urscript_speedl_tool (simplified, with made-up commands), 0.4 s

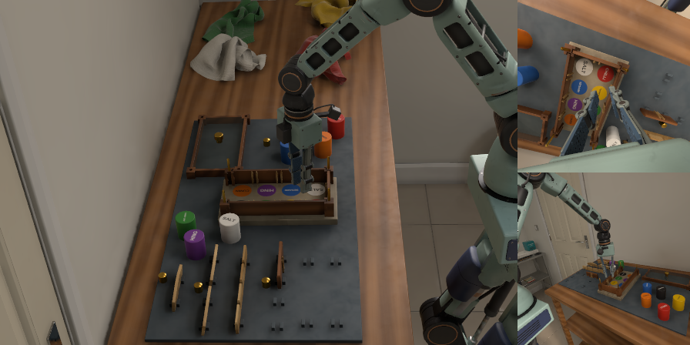R 21 1150 1482, -1 100 0, 50 1 -87, 26. Base. Camera 1261, -4 60 80, 100 7 0

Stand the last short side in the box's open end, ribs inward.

speedl(in_tool([-0.177, 0.139, 0.024, -0.01, 0.01, -1.29]), a=5)
rq_move(207)
set_base([0.000, 0.000, 0.000])
